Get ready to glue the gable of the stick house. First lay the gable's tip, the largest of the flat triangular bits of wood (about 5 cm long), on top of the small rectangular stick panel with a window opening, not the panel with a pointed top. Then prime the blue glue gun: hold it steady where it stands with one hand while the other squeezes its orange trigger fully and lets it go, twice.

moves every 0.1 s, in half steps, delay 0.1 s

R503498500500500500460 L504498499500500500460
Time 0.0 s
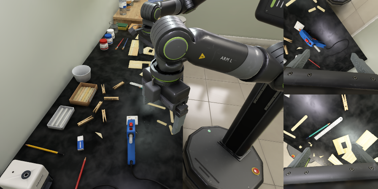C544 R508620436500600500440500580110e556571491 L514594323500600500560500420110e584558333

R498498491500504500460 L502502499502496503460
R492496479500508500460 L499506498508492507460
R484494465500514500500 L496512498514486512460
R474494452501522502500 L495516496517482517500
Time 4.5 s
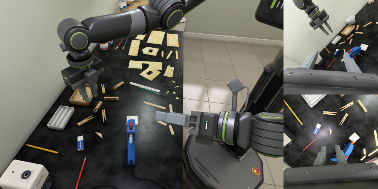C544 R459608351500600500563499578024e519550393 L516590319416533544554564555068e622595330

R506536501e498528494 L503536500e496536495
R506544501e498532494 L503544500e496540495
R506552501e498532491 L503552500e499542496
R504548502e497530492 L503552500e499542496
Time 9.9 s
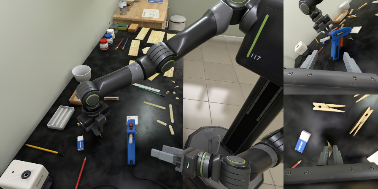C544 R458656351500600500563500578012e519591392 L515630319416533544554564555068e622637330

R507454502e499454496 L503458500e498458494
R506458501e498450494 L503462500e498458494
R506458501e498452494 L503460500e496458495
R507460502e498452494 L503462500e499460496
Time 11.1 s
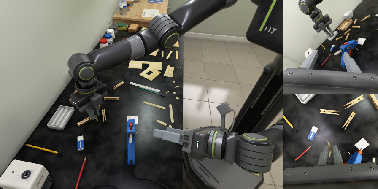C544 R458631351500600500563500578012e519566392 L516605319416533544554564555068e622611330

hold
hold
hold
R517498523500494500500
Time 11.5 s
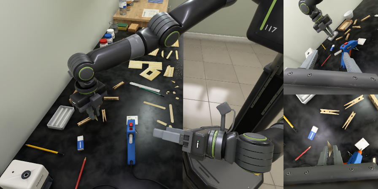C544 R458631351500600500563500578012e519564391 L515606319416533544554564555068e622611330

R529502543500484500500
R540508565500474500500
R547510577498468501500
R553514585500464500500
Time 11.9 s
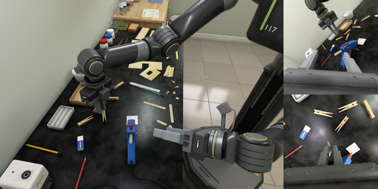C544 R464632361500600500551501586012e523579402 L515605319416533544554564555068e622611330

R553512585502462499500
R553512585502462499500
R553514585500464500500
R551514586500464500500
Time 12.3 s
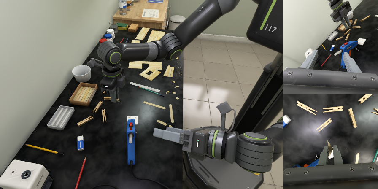C544 R475635380499600500526501597012e531595421 L515605319416533544554564555068e622610330

R550514585502462499500
R552514584500462497500
R552514584500464497500
R550512585500464500500
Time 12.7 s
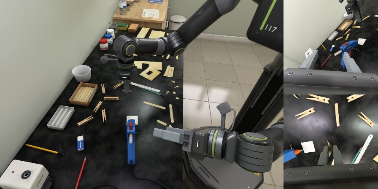C544 R487639401500600499494501600012e542603447 L515605319416533544554564555068e622610330

R549512583500464500500
R551512582502464499500
R551512582502464499500
R550514585500464500500
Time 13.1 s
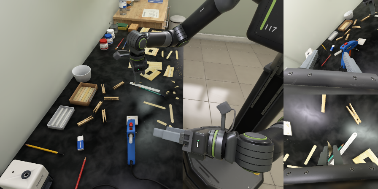C544 R497642419500600500467500594012e550602468 L515605319416533544554564555068e622610329

R550514585500464500500
R549512583500464500500
R551512582500464500500
R549518580500464500500
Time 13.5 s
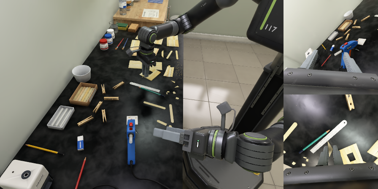C544 R506645436500600500445500583012e558595485 L515605319416533544554564555068e622610329

R547524577500464500500
R540530567500468500500
R533536555500474500500
R523534538500482500500
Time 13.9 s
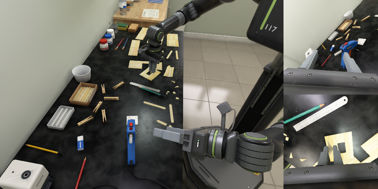C544 R515652452500600499425500567012e567584500 L516605319416533544554564555068e622610329

R515526524500486500500
R508514511
hold
hold
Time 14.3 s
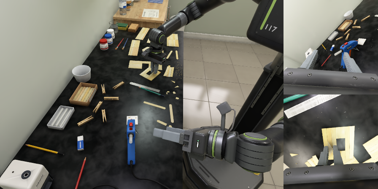C544 R518657456500600499420501560012e572583503 L515605319416533544554564555068e622610329

hold
hold
hold
R504496499
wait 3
R502504499
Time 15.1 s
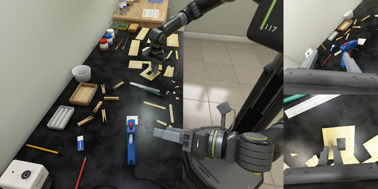C544 R518656456500600499420500560012e572583503 L515605319416533544554564555068e622610329

R500508497
R499512496500498500500
R498512497503498500500
R499510498
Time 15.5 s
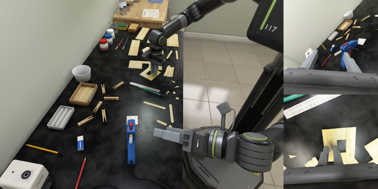C544 R517659456500600500420500560011e573586500 L515605319416533544554564555068e622610329

R502506499500500500496
R502504499500500500508
hold
hold
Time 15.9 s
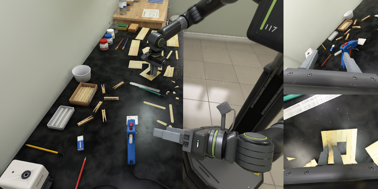C544 R517660455500600500420500559012e573588499 L516605319416533544554564555068e622610329

hold
hold
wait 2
R503498500500500500510
hold
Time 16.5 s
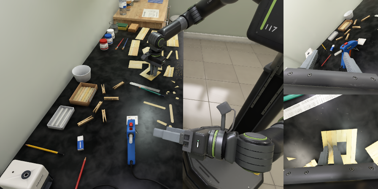C544 R517660455500600500420500560018e573587499 L515605319416533544554564555068e622610329

hold
hold
R502490499
R503474500
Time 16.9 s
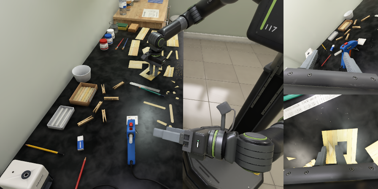C544 R517660455500600500420500560022e572587500 L515605319416533544554564555068e622610329

R503458500
R502448499
R502456499
R503478500
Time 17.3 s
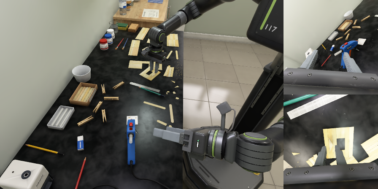C544 R517652455500600501420500560022e570581504 L515605319416533544554564555068e622610329

hold
R502498499
hold
R498494487497498502536 L503504500
R494486465494492502500 L500512500
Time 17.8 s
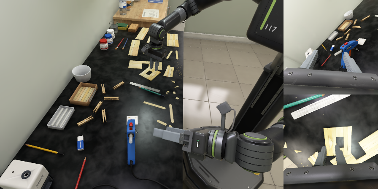C544 R517650455500600500420500560022e568578505 L515605319416533544554564555068e622610329

R488478440490488503500 L497520502
R480470415486484505500 L495526504500498500500
R475466402484480505500 L494534505
R474466397482480506500 L491542504
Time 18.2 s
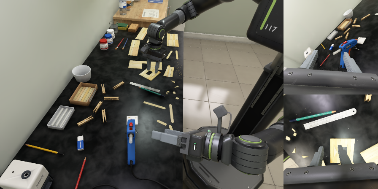C544 R513645440498600491414502551051e563586497 L514611320416533543553564555068e622611331

R474466395482480506500 L489546506500498500500
R474468395482480506500 L489548508
R474472395481480504500 L488548511500498500500
R477474395481480504500 L486548511
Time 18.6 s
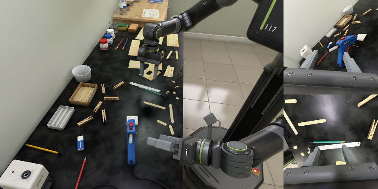C544 R507638417496597477407505536058e556597481 L511622321416533543553564556068e622611332

R476476393480478507500 L486546511500498500500
R475480392480478507500 L485546513
R475482392482480506500 L485544513498498501500
R476484393482480506500 L487540512
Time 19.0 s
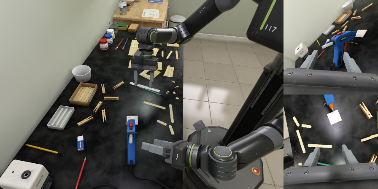C544 R502634397497593464402505522058e552603467 L508631324415533542552564556068e620610333

R476486393480480507500 L488536511500498500500
R476490393480480507500 L488530511
R478492399482480506500 L491524512500498500500
R481494410484482505500 L493522510
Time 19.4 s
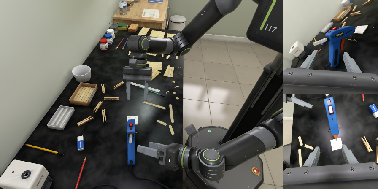C544 R496632373500587451400503505058e547607446 L504639327415532541551564557068e618608333

R485496426486486505500 L494518509
R492498449491490504500 L496512505
R496496471494494502500 L500506503
R499498488
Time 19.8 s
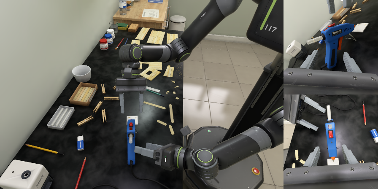C544 R492631356504582443400500493058e544606432 L502644328414532540551564557068e615607332

hold
R503498500
hold
hold
R504508492501502502500
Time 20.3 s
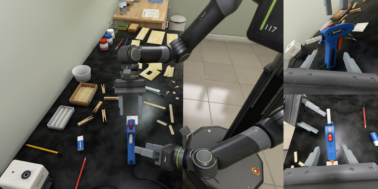C544 R491631355505581442400500492058e544606432 L502644329414533540551564557068e615607332

R504520485
R505532476
R506540471
R506540471
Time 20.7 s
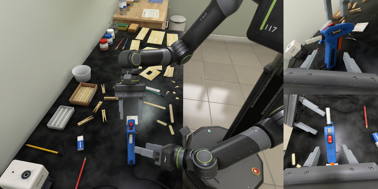C544 R492637351504582443400500493058e546607427 L502644328414533540551564557068e615607332

R505534476
R504524482501502502500
R503514488
R502506493
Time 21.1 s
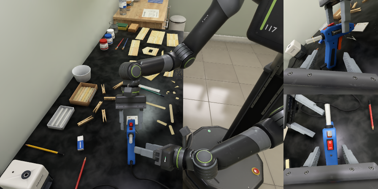C544 R492644346503582443400500494058e548608423 L502644328414533540551564557068e615607332

R503500498500500500500
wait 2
R503498500500500500460
R503498500500500500460
R503498500500500500460
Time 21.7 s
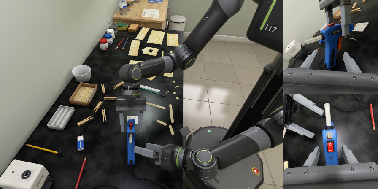C544 R492645345503582443400500494058e548608422 L502644328414533540551564557068e615607332

hold
R503498500500500500460
R503498500500500500470
hold
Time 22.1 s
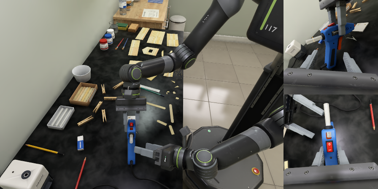C544 R492645345503582443400500494029e548608422 L502644328414533540551564557068e615607332

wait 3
L497500502500498500500
L490502507500496500500
L486506511500496500500
L481510511500494500500
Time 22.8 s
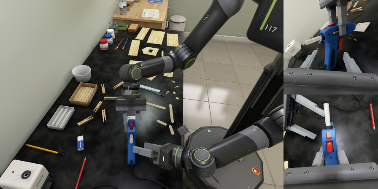C544 R492645346503582443400500494029e548608422 L500645329414533538550564558068e614606333

L480510513500494500500
L481512514500494500500
L481512514500492500500
L481512514500492500500
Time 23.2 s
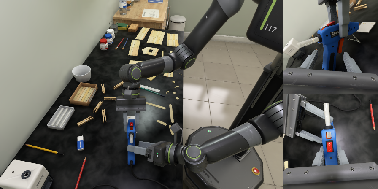C544 R492645346503582443400500494029e548608422 L495649332412533535548564560068e609603333

L484508512500492500500
L487506510500490500500
L492504506500490500500
L495500504500494500500
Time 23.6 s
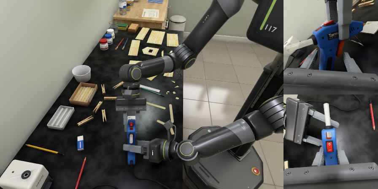C544 R492645346503582443400500494029e548608422 L490651335410533529543564563068e604599333

L500498500
L503496500
hold
hold
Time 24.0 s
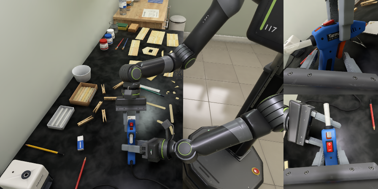C544 R492645346503582443400500494029e548608422 L489652335409533527542564564068e602597333

hold
hold
L506494501500500500460
L506494501500500500460
L506496501500500500460
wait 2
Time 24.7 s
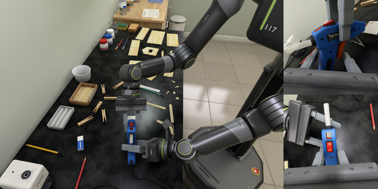C544 R492645346503582443400500494029e548608422 L489652335409533527542564564061e602597333

L506498501500500500460
R502498499 L506498501500500500490
L506498501500498500490
L506498501500498500490
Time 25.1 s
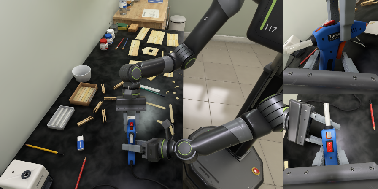C544 R492645346503582443400500494029e548608422 L489651335410533527542564564058e602597333

hold
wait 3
L506496501500500500500
hold
hold
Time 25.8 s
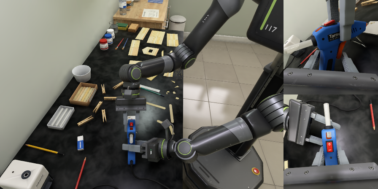C544 R492645346504582443400500494029e548608422 L489651335410533527542564564057e602597333

L507496500
L507496500500500500500
hold
hold
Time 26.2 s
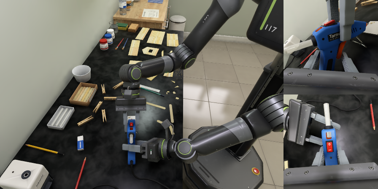C544 R492645346504582443400500494029e548608422 L489651335410533527542564564057e602597333

hold
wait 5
L506496501500502500500
hold
hold
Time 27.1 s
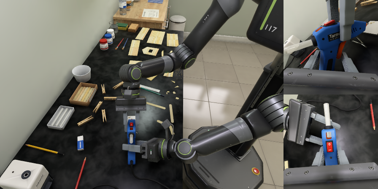C544 R492645346504582443400500494029e548608422 L489651335410533527543564564057e602597333

hold
hold
hold
hold
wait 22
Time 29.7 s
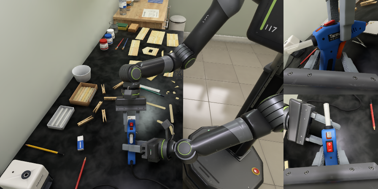C544 R492645346504582443400500494029e548608422 L489651335410534528543564564057e602597332

hold
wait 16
L506496501500500500500
hold
hold
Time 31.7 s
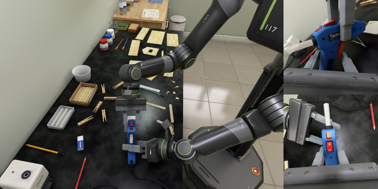C544 R492645346504582443400500494029e548608422 L489651335410534528543564564056e602597332

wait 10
L504496499
hold
hold
hold
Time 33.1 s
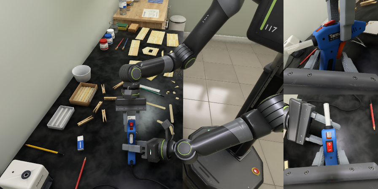C544 R492645346504582443400500494029e548608422 L489651335410534528544564564056e602597332

hold
L504496499500500497500
hold
L504494499500500500500
hold
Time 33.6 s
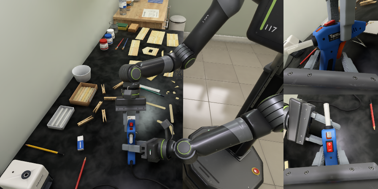C544 R492645346504582443400500494029e548608422 L489651335410535528544563563056e602597332

hold
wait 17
L504494499
hold
hold
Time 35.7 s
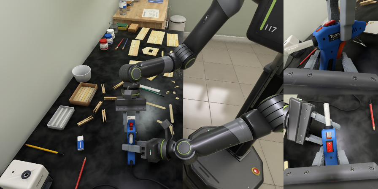C544 R492645345503582443400500494029e548608422 L489651335410535528544563563056e602597332

hold
L504494499502500499500
hold
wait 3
L504492499
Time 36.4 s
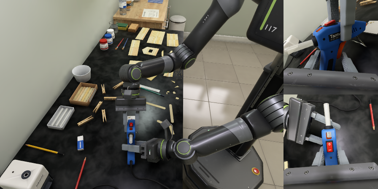C544 R492645345503582443400500494029e548608422 L489651334411535528545563563056e602597332

hold
L503492500501500502490
hold
hold
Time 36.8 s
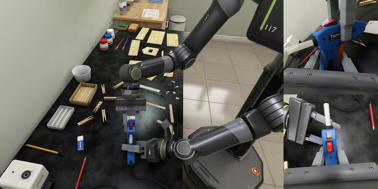C544 R492645345503582443400500494029e548608422 L489651334411535528545563563056e602597332

L506492501502500499500
hold
hold
hold
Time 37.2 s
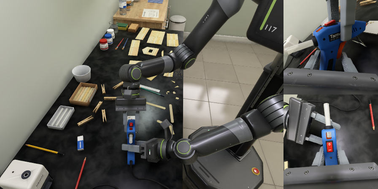C544 R492645345503582443400500494029e548608422 L489651335411535528545563563055e602597332

hold
hold
L504492499
hold
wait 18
